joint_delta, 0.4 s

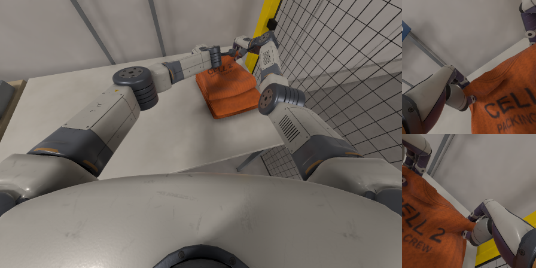R joints 64 2 14 28 34 -47 -55, 847 -182 939, 35 19 -92, 80 44 39, 8, tips 15 24 124, 22 48 125, 6 47 125, -12 47 122, -28 88 110. L joints 75 -5 -89 43 16 -65 86, 790 -5 938, 38 13 -92, -87 -28 -40, 8, tips 15 -26 124, 21 -49 125, 4 -49 127, -13 -47 121, -28 -49 110. Torso joints 717. Base. Head 0 63. Camera 113 0 1408, 45 0 -89, 0 -100 0

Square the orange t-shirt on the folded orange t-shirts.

R554510522360543572412492t504534487i496480490m499490494l500501500 L487482496452484534511492t504464485i497521489m502512493r500499500l500500500 B500500500 E500499
